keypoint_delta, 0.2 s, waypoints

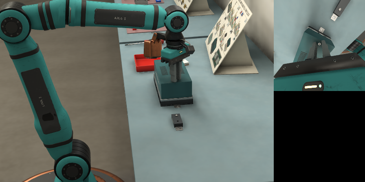R 109 672 1497, 0 100 0, -70 0 -72, 17. Base. Camera 782, -2 43 90, 100 5 0

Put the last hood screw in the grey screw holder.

R499500500512500480491500519 B500500500
